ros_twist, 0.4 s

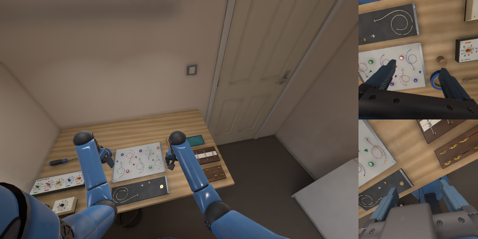R 491 67 200, 0 0 -100, 0 -100 0, 94. L 439 478 200, 0 0 -100, 0 100 0, 94. Base. Camera 110 11 927, 70 9 -70, 13 -99 0

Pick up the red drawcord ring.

right_twist: {linear: {x: 0.000, y: 0.000, z: 0.000}, angular: {x: 0.00, y: 0.00, z: 0.00}}
right_gripper: {position: 0.094}
left_twist: {linear: {x: 0.000, y: 0.000, z: 0.000}, angular: {x: 0.00, y: 0.00, z: 0.00}}
left_gripper: {position: 0.094}
cmd_vel: {linear: {x: 0.147, y: 0.055}, angular: {z: 0.000}}
